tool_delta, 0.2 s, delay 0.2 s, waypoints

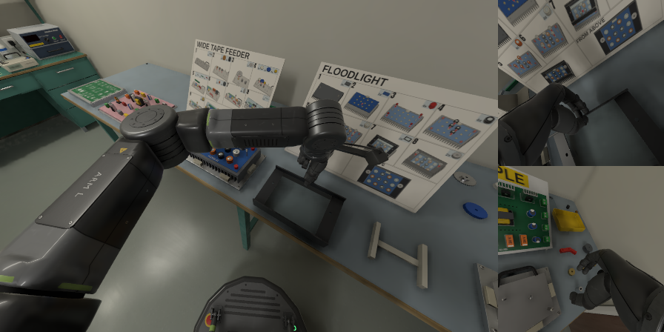R 774 340 -180, 0 100 0, 99 0 13, 46, tips 15 16 124, 23 78 125, 6 78 125, -10 40 66, -21 39 60. L 169 400 278, -14 97 -21, -54 -26 -80, 0, tips 15 -38 124, 24 -53 125, 5 -53 124, -10 -40 61, -21 -40 55. Base. Head 4 42. Camera 454, -1 77 64, 100 1 0

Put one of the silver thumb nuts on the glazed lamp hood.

R417555509500500518501t500500500m500500500r500500499l501500499 L481510450500500500499t502479492i497511495m500508496r500499496l500499497 B500500500
